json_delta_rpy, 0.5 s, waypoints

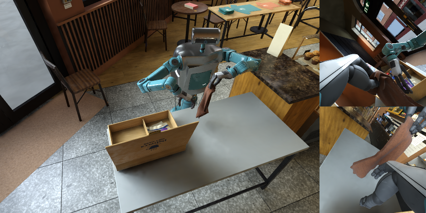R 472 -284 207, 2 4 -100, 53 85 5, 72, tips 15 4 125, 21 90 125, 4 91 126. L 528 -150 387, 4 -58 -82, -6 81 -58, 2, tips 13 -34 125, 17 -51 126, 4 -51 126. Base. Camera 1339 -750 1162, -68 21 -70, 31 95 -2

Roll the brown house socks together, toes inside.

{"right": {"position": {"x": -0.1, "y": -0.1, "z": -0.2}, "thumb": {"thumb_x": 0.1, "thumb_y": 0.1, "thumb_z": 0.0}, "index": {"index_x": -0.1, "index_y": -0.4, "index_z": -0.1}, "middle": {"middle_x": -0.1, "middle_y": 0.2, "middle_z": 0.0}}, "left": {"position": {"x": 0.1, "y": 0.0, "z": -0.2}, "grip": 0.00, "thumb": {"thumb_x": 4.2, "thumb_y": -24.2, "thumb_z": -8.6}, "index": {"index_x": 2.2, "index_y": 15.5, "index_z": -6.6}, "middle": {"middle_x": 0.4, "middle_y": 7.4, "middle_z": -3.6}}, "base": {"forward": 0.0, "left": 0.1, "turn_left": 0.0}}
